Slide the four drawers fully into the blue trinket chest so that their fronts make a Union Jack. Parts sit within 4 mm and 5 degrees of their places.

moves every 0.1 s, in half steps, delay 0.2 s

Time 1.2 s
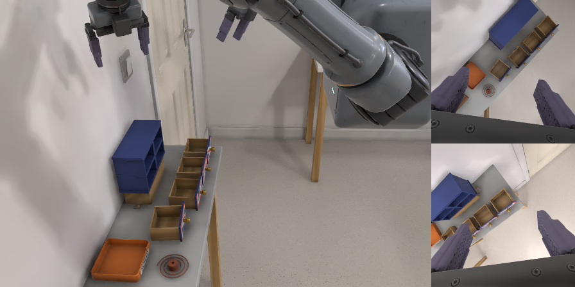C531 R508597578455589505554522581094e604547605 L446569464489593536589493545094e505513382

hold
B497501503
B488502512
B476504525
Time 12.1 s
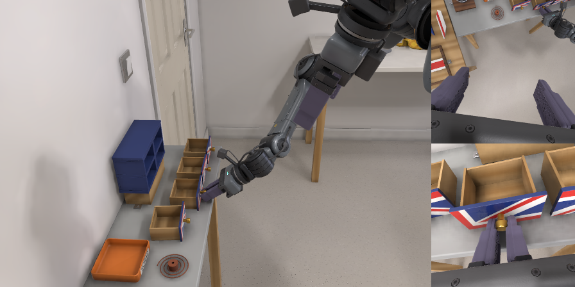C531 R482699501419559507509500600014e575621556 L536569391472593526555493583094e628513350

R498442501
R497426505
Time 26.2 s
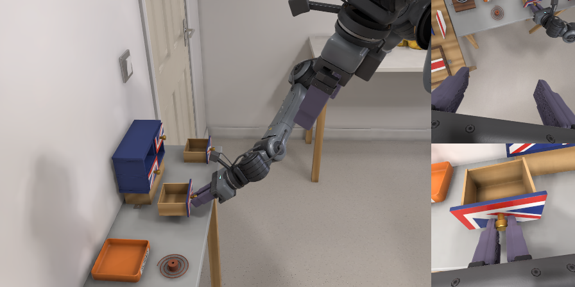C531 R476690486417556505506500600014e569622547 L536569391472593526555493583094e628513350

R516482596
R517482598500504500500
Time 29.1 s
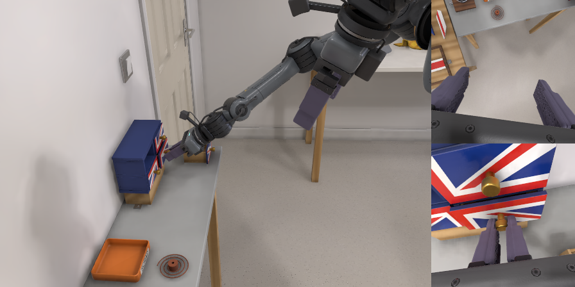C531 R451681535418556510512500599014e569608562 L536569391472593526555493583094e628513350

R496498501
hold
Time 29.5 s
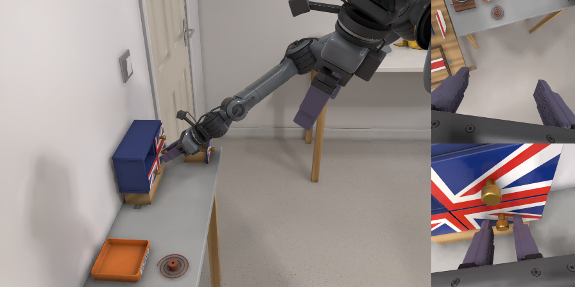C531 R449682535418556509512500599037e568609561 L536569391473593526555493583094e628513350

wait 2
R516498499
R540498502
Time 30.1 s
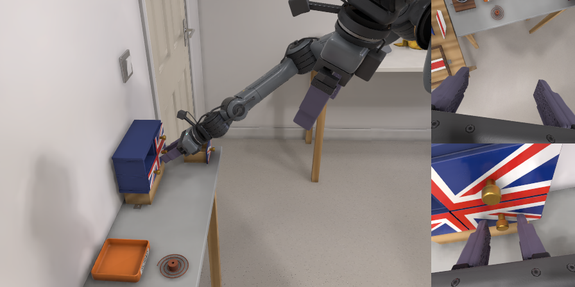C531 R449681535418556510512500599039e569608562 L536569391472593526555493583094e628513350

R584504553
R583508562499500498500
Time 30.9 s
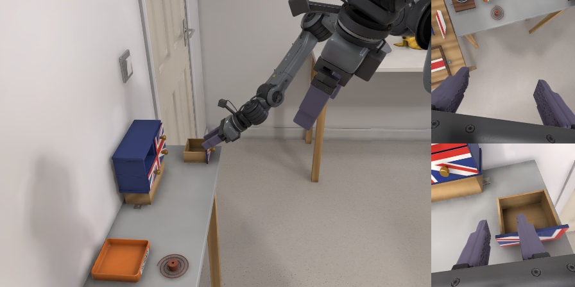C531 R485683556419557509512500599039e584588585 L536569391472593526555493583094e628513350

R511532513501500497500
R497532505
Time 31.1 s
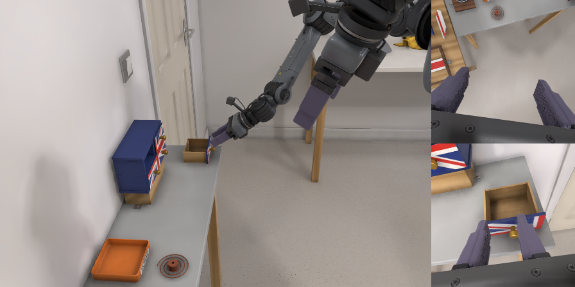C531 R491684562419557509512500599039e586584586 L536569391472593526555493583094e628513350

R490534501
R489542499
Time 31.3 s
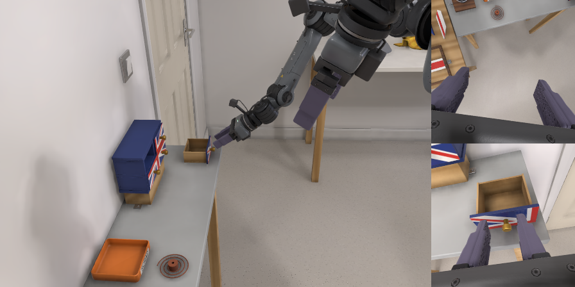C531 R493688563419558509512500599039e586586586 L536569391472593526555493583094e628513350

R490540501
R490530501
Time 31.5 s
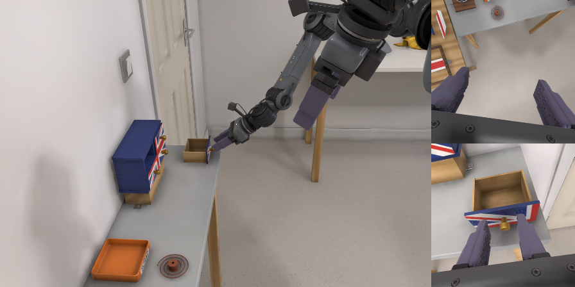C531 R492692563419558510512500599039e586590585 L536569391472593526555493583094e628513350

R492516501
hold
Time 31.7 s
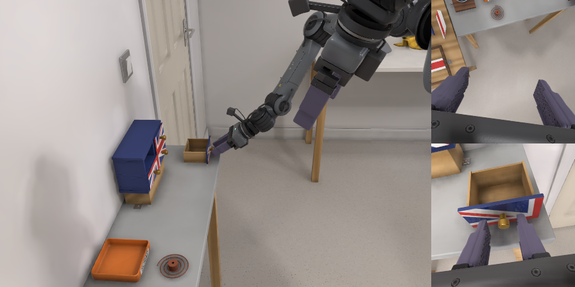C531 R491697563419558510512500599039e586595583 L536569391472593526555493583094e628513350

hold
hold
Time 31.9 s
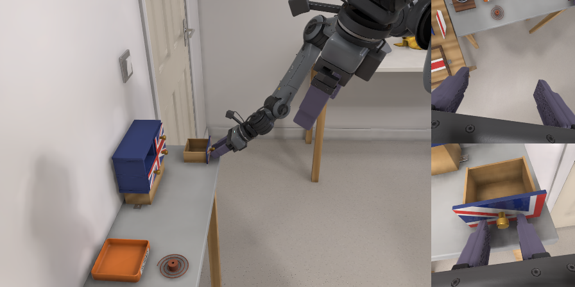C531 R490699563419558510512500599039e586597582 L536569391472593526555493583094e628513350

R496504501500500500490
R492506502500500500460
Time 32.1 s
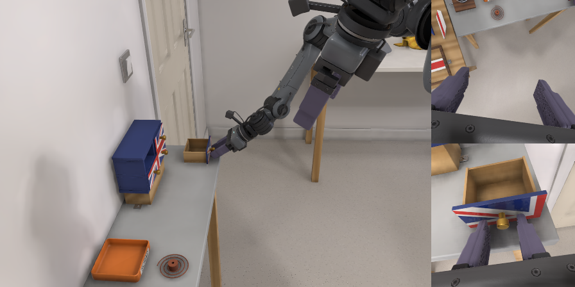C531 R490699564419558510512500599039e586597582 L536569391472593526555493583094e628513350

R494502500
hold
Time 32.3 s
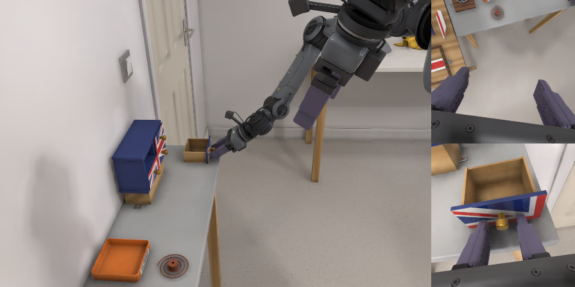C531 R489699564419558510512500599039e586598582 L536569391472593526555493583094e628513350

hold
hold
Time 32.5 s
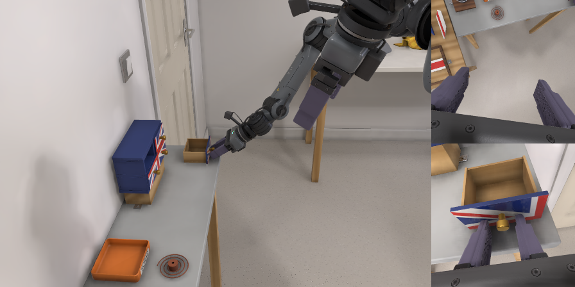C531 R488699564419558510512500599029e585598581 L536569391472593526555493583094e628513350

hold
R500498500
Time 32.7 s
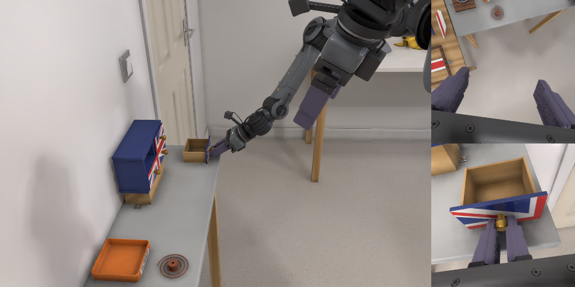C531 R488699564419558510512500599015e585598581 L536569391472593526555493583094e628513350

R499484498
R498466492
R494460475
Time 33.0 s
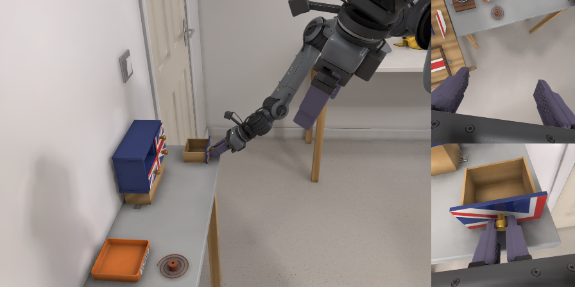C531 R488699564419558510512500599014e585598581 L536569391472593526555493583094e628513350

R491462452
R486466429
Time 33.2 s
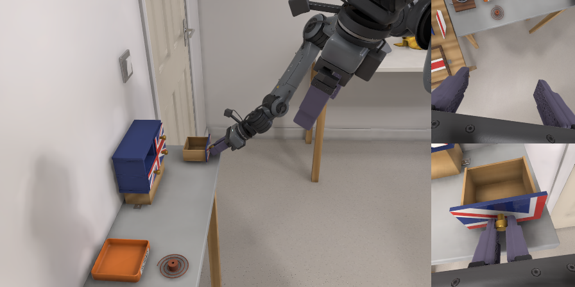C531 R488696563419558510512500599014e585595583 L536569391472593526555493583094e628513350

R481468416
R483468407
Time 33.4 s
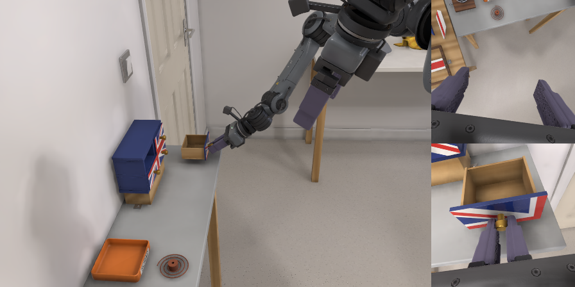C531 R487691558419559510512500599014e585593583 L536569391472593526555493583094e628513350

R485468406
R481468409
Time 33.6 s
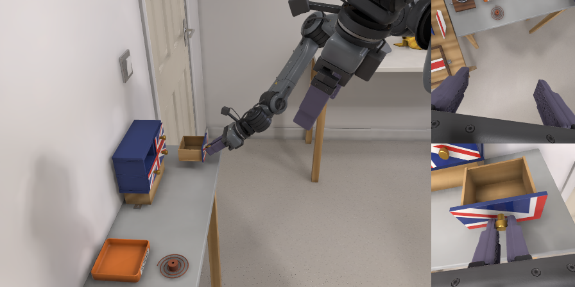C531 R486689551419558510512500599014e584594582 L536569391472593526555493583094e628513350

R481468409
R483468407
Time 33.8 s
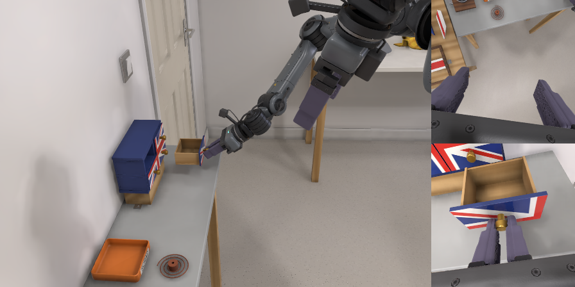C531 R484684538419558510512500599014e582597580 L536569391472593526555493583094e628513350

R483468407
R482470411
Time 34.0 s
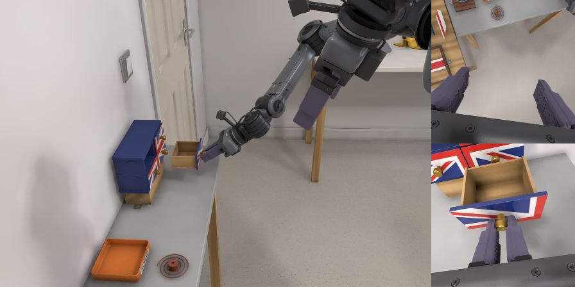C531 R482681528419558510512500599014e580600577 L536569391472593526555493583094e628513350

R481470420
R470466440499500503500
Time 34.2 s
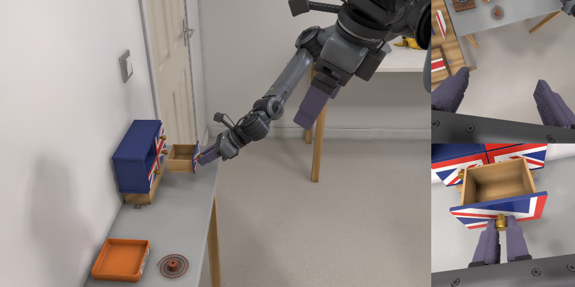C531 R480677517419558510512500599014e577604573 L536569391472593526555493583094e628513350

R463466464
R464470484
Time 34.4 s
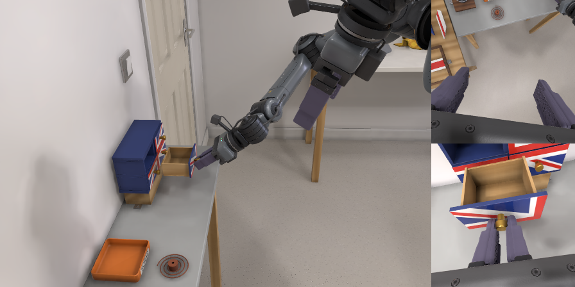C531 R477674508419558510512500599014e575608568 L536569391472593526555493583094e628513350

R472478496
R484488501
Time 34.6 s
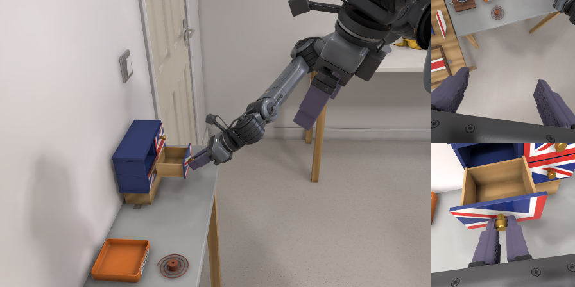C531 R473670504419558510512500599014e572610565 L536569391472593526555493583094e628513350

hold
hold
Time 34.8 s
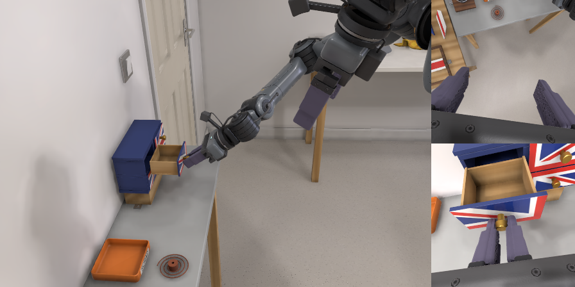C531 R470668503419558510512500599014e571610564 L536569391472593526555493583094e628513350

R494500502
R486500502
